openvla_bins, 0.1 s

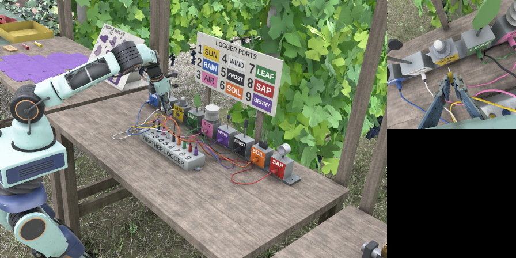R -120 -90 2020, 21 72 66, 57 46 -68, 11. Base. Camera 922, 5 -89 -45

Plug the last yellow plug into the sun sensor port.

129 134 133 124 123 124 0 128 128 128
